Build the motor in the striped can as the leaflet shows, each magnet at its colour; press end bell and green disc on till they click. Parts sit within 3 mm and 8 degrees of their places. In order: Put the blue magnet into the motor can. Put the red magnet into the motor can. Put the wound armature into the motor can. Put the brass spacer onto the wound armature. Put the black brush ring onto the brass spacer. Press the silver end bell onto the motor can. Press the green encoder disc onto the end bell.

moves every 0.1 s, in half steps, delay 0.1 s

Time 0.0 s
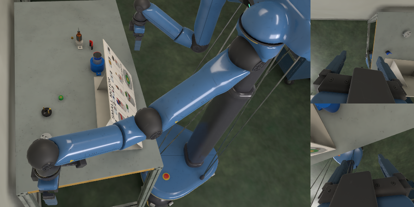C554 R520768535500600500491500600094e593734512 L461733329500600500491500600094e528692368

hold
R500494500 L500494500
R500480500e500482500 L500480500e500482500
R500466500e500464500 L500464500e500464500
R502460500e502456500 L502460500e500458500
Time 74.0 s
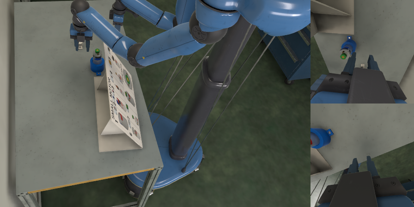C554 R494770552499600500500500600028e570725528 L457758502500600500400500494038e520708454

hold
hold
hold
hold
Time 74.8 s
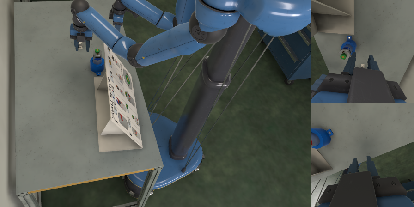C554 R494770552499600500500500600028e570725528 L457758502500600500400500494038e520708454

hold
hold
hold
hold
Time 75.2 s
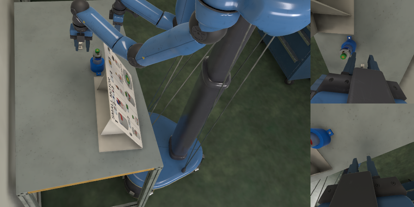C554 R494770552500600500500500600028e570725528 L457758502500600500400500494038e520708454

done
